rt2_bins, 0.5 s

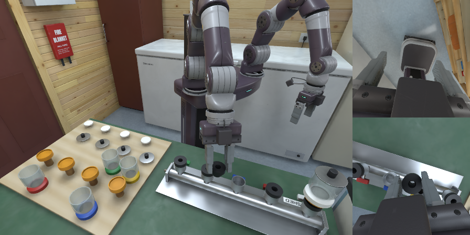R 458 -406 159, 30 -16 -94, -45 -89 1, 40. L 392 133 95, 0 0 -100, 0 -100 0, 94. Base. Camera 696 -672 537, -72 42 -54, 51 86 -2

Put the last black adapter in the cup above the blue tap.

0 150 166 119 129 129 148 173 128 128 128 128 128 128 0 128 128 128
